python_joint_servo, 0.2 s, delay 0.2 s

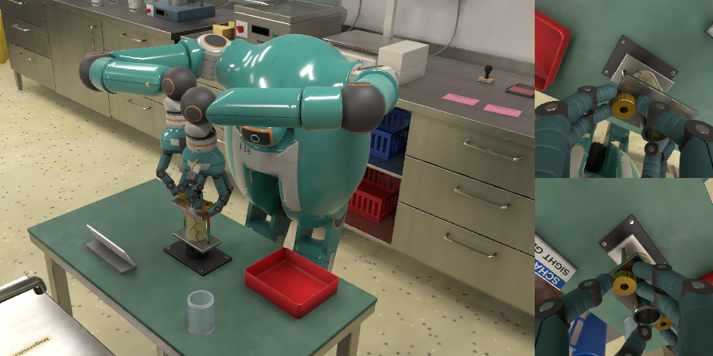R joints 92 44 -63 112 89 -92 -47, 402 -37 157, 9 8 -99, -69 73 0, 20, tips 0 -19 145, 12 17 146, -12 19 146. L joints 105 45 -81 96 -71 85 -1, 427 48 156, -12 -4 -99, 31 -95 0, 20, tips 0 20 145, 12 -15 146, -12 -19 146. Torso joints 478. Base. Camera 1246 704 763, -75 -47 -46, -54 84 3
right.servo_j([1.604, 0.776, -1.102, 1.959, 1.556, -1.612, -0.814])
right.gripper.move(0.020)
right.move_thumb(0.000, -0.019, 0.145)
right.move_index(0.012, 0.017, 0.146)
right.move_middle(-0.012, 0.019, 0.146)
left.servo_j([1.830, 0.785, -1.420, 1.671, -1.239, 1.475, -0.014])
left.gripper.move(0.020)
left.move_thumb(0.000, 0.020, 0.145)
left.move_index(0.012, -0.015, 0.146)
left.move_middle(-0.012, -0.019, 0.146)
torso.move(0.478)
base.move(0.000, 0.000, 0.000)

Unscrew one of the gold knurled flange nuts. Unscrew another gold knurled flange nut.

right.servo_j([1.580, 0.783, -1.067, 1.898, 1.621, -1.614, -1.606])
right.gripper.move(0.000)
right.move_thumb(0.000, -0.001, 0.138)
right.move_index(0.012, 0.004, 0.141)
right.move_middle(-0.012, 0.004, 0.141)
left.servo_j([1.886, 0.869, -1.493, 1.782, -1.228, 1.334, 0.726])
left.gripper.move(0.000)
left.move_thumb(0.000, 0.001, 0.137)
left.move_index(0.012, 0.001, 0.141)
left.move_middle(-0.012, -0.003, 0.140)
torso.move(0.477)
